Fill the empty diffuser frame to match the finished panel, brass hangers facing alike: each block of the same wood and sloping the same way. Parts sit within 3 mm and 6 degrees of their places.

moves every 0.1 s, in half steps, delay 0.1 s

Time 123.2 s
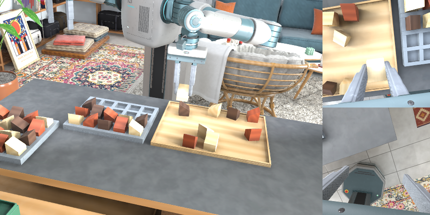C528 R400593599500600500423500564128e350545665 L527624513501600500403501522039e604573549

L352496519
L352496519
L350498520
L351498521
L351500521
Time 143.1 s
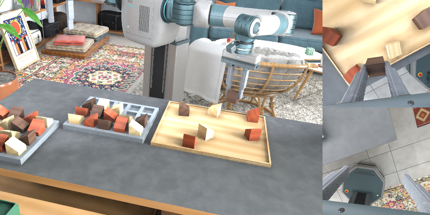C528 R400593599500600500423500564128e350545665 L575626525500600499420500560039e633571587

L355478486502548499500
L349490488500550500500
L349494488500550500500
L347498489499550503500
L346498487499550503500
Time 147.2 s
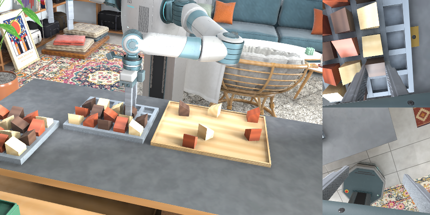C528 R400593599500600500423500564128e350545665 L483647514500600500523500597039e567584529

L501500502
hold
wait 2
L501500502500500500510
L501500502500500500504
hold
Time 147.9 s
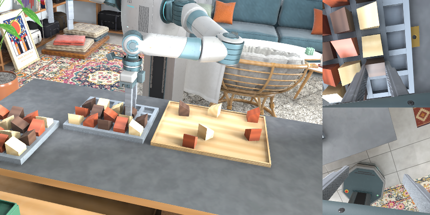C528 R400593599500600500423500564128e350545665 L483647514500600500523500597045e567584529

L499498503
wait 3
L499480503
L499458503
L501418502
L509390504
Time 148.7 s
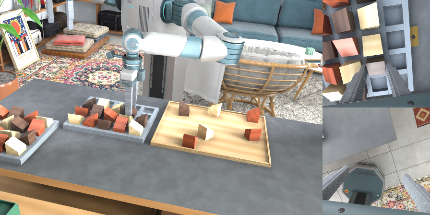C528 R400593599500600500423500564128e350545665 L483643514500600500523500597043e567582528

L544386506
L583402510500498500513
L621434510
L644462512500496500500
L653482511502496499500
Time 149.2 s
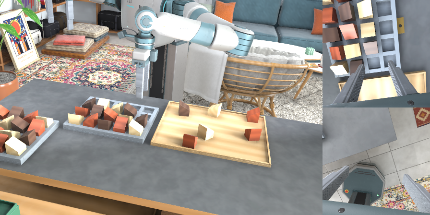C528 R400593599500600500423500564128e350545665 L495627515499600500522501598056e575577531

L657494514501496497500
L657496514501496497500
L657498514501496497500
L658498513500496500500
L658498513500496500500
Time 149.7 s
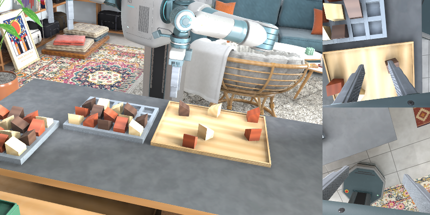C528 R400593599500600500423500564128e350545665 L526626517500600500519500598056e601575546

L659496514500496500500
L658496515501496497500e595488608
L657496514501496497500e586494609
L657498514499496498500
L658500513500494500500
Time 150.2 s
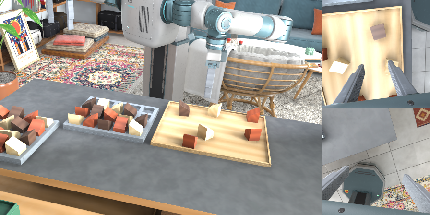C528 R400593599500600500423500564128e350545665 L556625519500600500517500599056e622572568

L659502514
L657510514
L654520513499496498500e543494596
L638534511499496498500e533502581
L620542511499496498500
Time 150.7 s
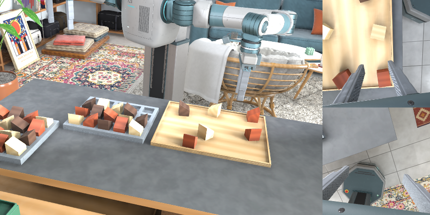C528 R400593599500600500423500564128e350545665 L586628522499600500514500599056e634570590

L586542510499496498500
L556534508
L529520505
L514508503
hold
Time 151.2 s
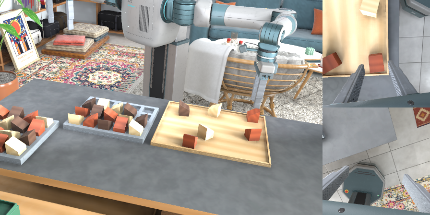C528 R400593599500600500423500564128e349545665 L601635523499600500512500599056e638571600

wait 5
L498498501
hold
hold
L498510501
L498526501
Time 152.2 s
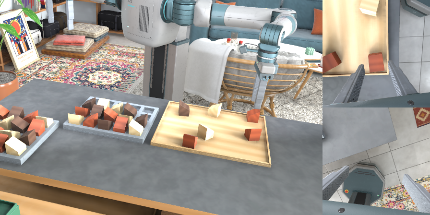C528 R400593599500600500423500564128e349545665 L601635523500600500512500599056e638571600

L498546501
L498560501
L499558503
L499546503e497510492
hold
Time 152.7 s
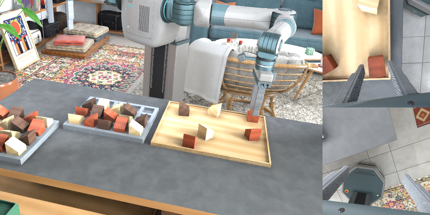C528 R400593599500600500423500564128e349545665 L601645522500600500512500599056e638571599

L499510503
L499502503500500500500
hold
hold
L499498503500500500471
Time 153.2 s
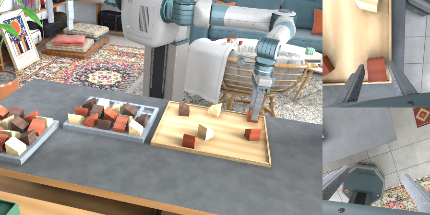C528 R400593599500600500423500564128e349545665 L601647522500600500512500599056e638572599

hold
hold
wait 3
L499482503
L499462503
L499428503
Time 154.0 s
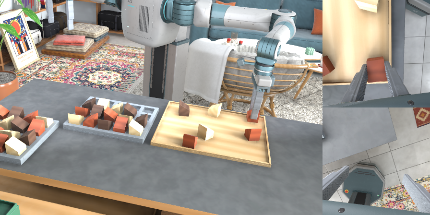C528 R400593599500600500423500564128e349545665 L601645522500600500512500599039e638572599

L497400502
L478388499500492500500e494490483
L454394498500484500500e488496465
L421420495502472499500e480498444
L394448492502462499500e474500427
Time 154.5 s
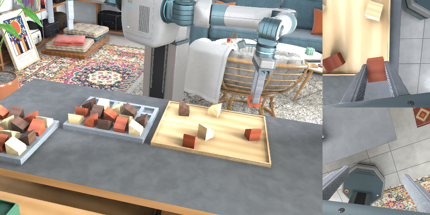C528 R400593599500600500423500564128e349545665 L597628522500600499507501600039e637570598

L379472490502454499500e464500414
L369486489500452500500e463506413
L367494490500450500500
L365496491499450503500
L367496490499450503500
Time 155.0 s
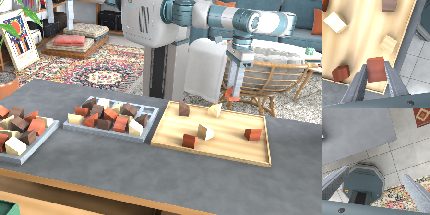C528 R400593599500600500423500564128e350545665 L573624519501600500477500597039e631571583

L367498490499450503500
L366498489500450500500
L367498490500448500500
L367498490500448500500
L365498491499448503500
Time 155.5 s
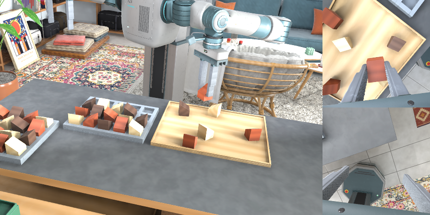C528 R400593599500600500423500564128e350545665 L545624516501600500443500582039e616573560

L365498491499450503500
L367498490501450502500
L366500489500450500500
L366504489500450500500e388510418
L369512489498450501500e389508427
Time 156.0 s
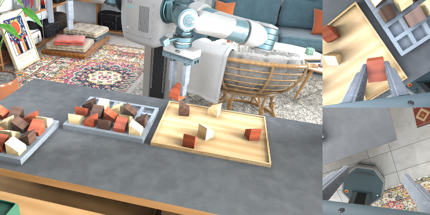C528 R400593599500600500423500564128e350545665 L522624514500600501421500561039e601575546

L374520491498450501500
L393528494498450501500
L410530495498452501500
L437528497498460501500
L458522500498472501500
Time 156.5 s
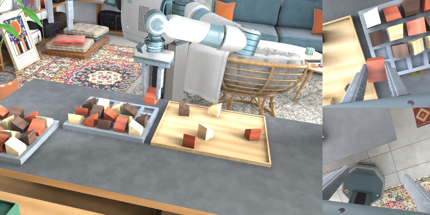C528 R400593599500600500423500564128e350545665 L500629511501600500405500532039e582577534

L478514502498484501500
L489506502
hold
hold
hold
L501510502
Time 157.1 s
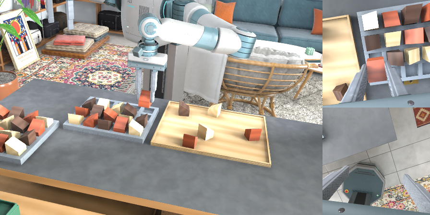C528 R400593599500600500423500564128e350545665 L496632511500600500403500523039e577579532

L501524502
L501546502
L501560502500498500500
L501560502
L501550502
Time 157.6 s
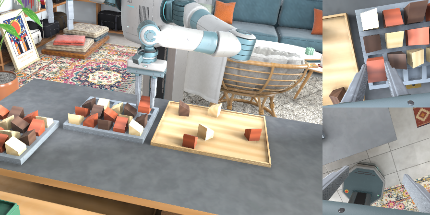C528 R400593599500600500423500564128e350545665 L496640511500600500402500522039e578582533

L499536503
L499526503
L499522503
L499518503
hold
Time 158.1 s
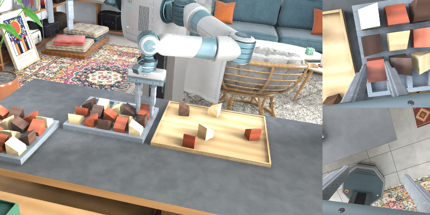C528 R400593599500600500423500564128e350545665 L496646511500600500402500522039e578584533

L501504502
hold
hold
L499500503500500500510
L499500503500500500504
L499498503
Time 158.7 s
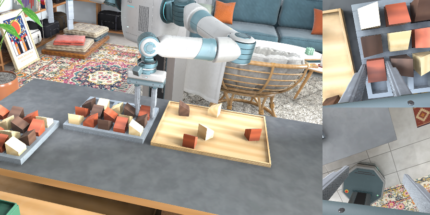C528 R400593599500600500423500564128e350545665 L496647511500600500402500522049e579584533

hold
hold
hold
L499484503
L499466503
L499432503
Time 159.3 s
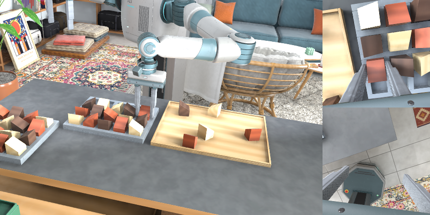C528 R400593599500600500423500564128e350545665 L496647511500600500402500522043e578584533

L504404500500502500500e491466494
L525392491500510500500e511460503
L556398480500518500513
L587424465500528500500
L609452456500534500500
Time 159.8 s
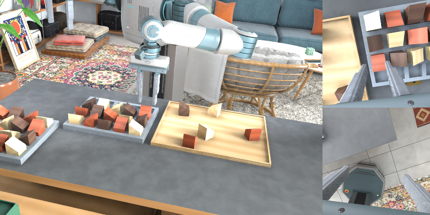C528 R400593599500600500423500564128e350545665 L499631510500600500403500525052e580578533

L624476449500538500500
L630488448499538498500
L632498447499538498500
L630504448499538498500
L628514449499540498500
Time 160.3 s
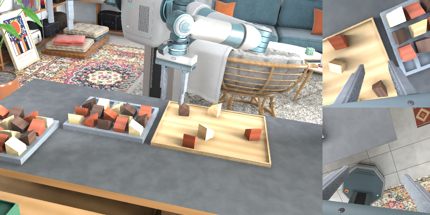C528 R400593599500600500423500564128e350544665 L522626500499600500412499548056e595576541

L624524449499540498500
L611534455499540498500
L592540462499538498500
L564538474499534498500
L542530484499528498500
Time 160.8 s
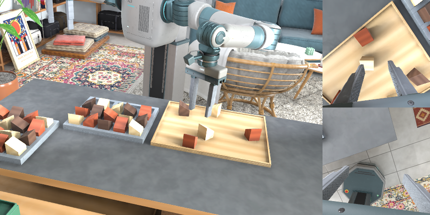C528 R400593599500600500423500564128e349545665 L546632490500600501430499571056e606575550

L522518494497520499500
hold
L504500502
hold
hold
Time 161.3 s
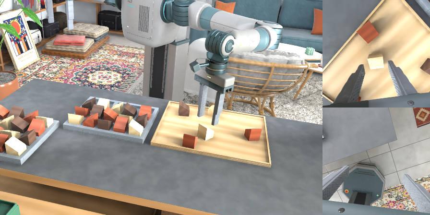C528 R400593599500600500423500564128e349545665 L550635488500600500438500578056e607575551

L499510503
L501524502500498500500
L501546502
L501560502
L499558503
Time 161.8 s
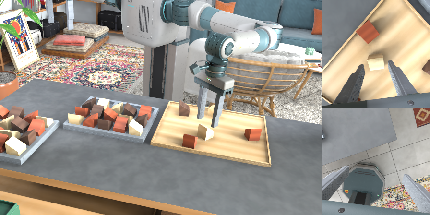C528 R400593599500600500423500564128e349545665 L550640488500600500437500578056e607576552

L499544503
L499524503
L499510503
hold
hold
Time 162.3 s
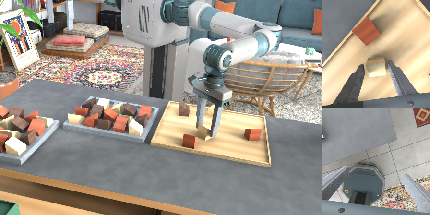C528 R400593599500600500423500564128e349545665 L550647488500600500437500578056e607577552

hold
L499498503500500500471
hold
hold
hold
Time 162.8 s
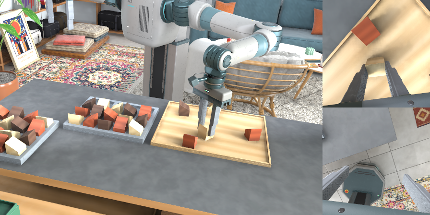C528 R400593599500600500423500564128e349545665 L550647488500600500437500578039e607577552

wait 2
L499480503
L499458503
L499420503
L496390505500502500500
L471382518500506500500
L438394533500514500500
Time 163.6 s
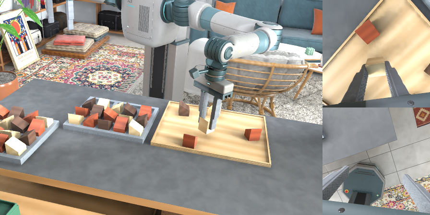C528 R400593599500600500423500564128e349545665 L550638488500600500437500578039e607576552

L401426549500522500500
Re502502496 L379454559502528499500e444498455
L365478567502532499500
L362488569500532500500
L360494570500532500500
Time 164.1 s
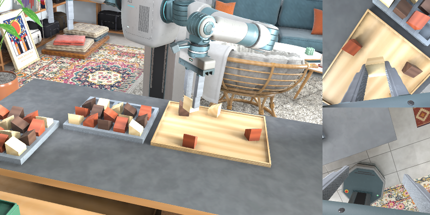C528 R400593599500600500423500564128e350545665 L530624497500600500451500587039e597575543

L360496570501532502500
L358498571501534502500
L358498571501534502500
L358498571500534500500e390502448
L358498571500534500500
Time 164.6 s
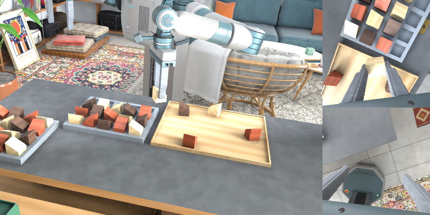C528 R400593599500600500423500564128e350545665 L506624509500600500469500595039e584577535

L360496570500534500500
L360496570501534502500
L360498570501534502500
L358502571501534502500e363490472
L360508570500534500500e364482478
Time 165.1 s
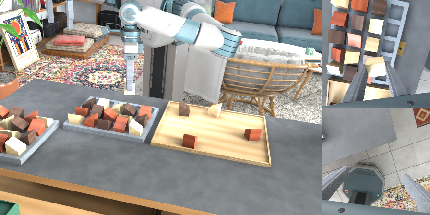C528 R400593599500600500423500564128e350545665 L475624523500600500493500600039e555577525

L362514569498532501500e364484485
L376524562498532501500e375498492
L393534555499530503500e393510498
L422534541501526502500e421520502
L447528528501520502500e443518502
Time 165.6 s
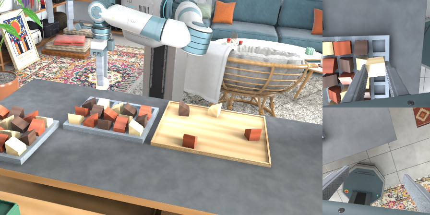C528 R400593599500600500423500564128e350545665 L453627533501600500513500599039e535575523

L473518517e471514502
hold
hold
hold
hold
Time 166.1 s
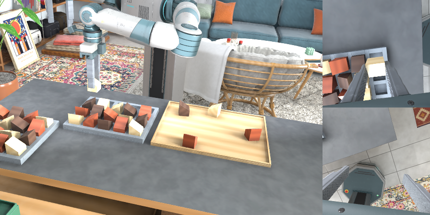C528 R400593599500600500423500564128e350544665 L446632537500600500522500598039e529577524

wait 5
L502510503500502500500
L502524503
L503546505
L502560503
L502560503
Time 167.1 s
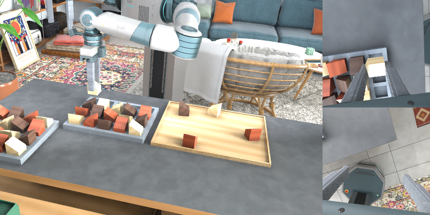C528 R400593599500600500423500564128e350544665 L446637537500600501522499597039e529580524

L501550502
L499538503
L501528502
L501524502
L501518502
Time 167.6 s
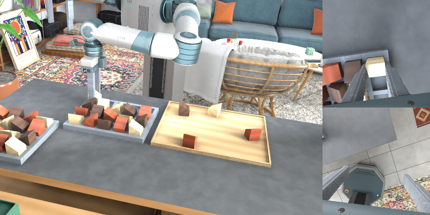C528 R400593599500600500423500564128e350544665 L446645537500600501523499597039e530584524

L501512502
hold
hold
hold
L501500502500500500510
L501500502500500500504
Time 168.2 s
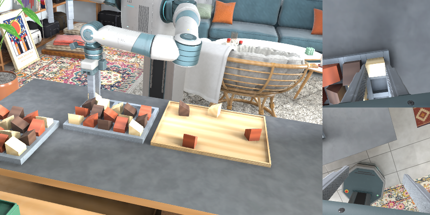C528 R400593599500600500423500564128e350544665 L446647537500600500522500597039e530586524

hold
hold
hold
hold
L500480504
L499460503
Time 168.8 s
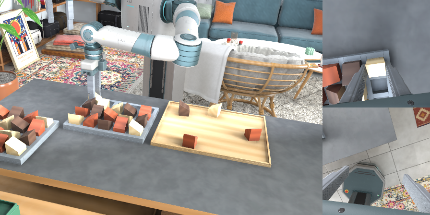C528 R400593599500600500423500564128e350544665 L446647537500600500522500597043e530586524

L501422502
L505394497500498500500e498444497
L532388480500490500500e523438495
L562402459500480500513
L591436439500466500500
